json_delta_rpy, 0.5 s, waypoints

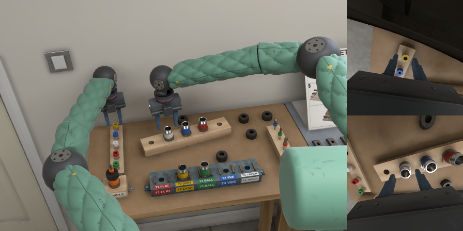R 905 52 104, 0 0 -100, -5 -100 0, 53. L 1062 229 60, 0 0 -100, -9 -100 0, 38. Base. Camera -167 324 1041, 75 -21 -63, -32 -95 -7

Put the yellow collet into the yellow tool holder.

{"right": {"position": {"x": 0.4, "y": 0.3, "z": -33.5}, "rotation": {"roll": 0.0, "pitch": -0.3, "yaw": -0.1}}, "left": {"position": {"x": 0.2, "y": 0.0, "z": -13.0}, "rotation": {"roll": 0.1, "pitch": -0.1, "yaw": -0.5}, "grip": 0.00}, "base": {"forward": 0.1, "left": 0.1, "turn_left": 0.0}}
